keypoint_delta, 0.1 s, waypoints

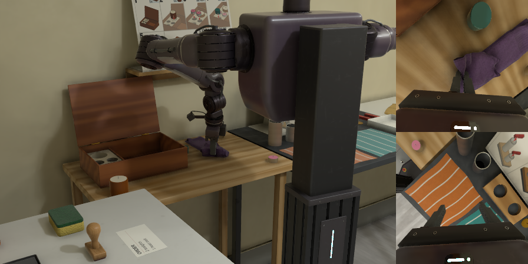R 519 464 1739, -21 98 1, 7 0 100, 81. L 51 601 1643, -1 98 21, 18 -21 96, 7. Camera 1426, 0 30 95, 100 1 0

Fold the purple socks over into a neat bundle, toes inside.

R500499501502500500500501500 L498472508483486529492491539
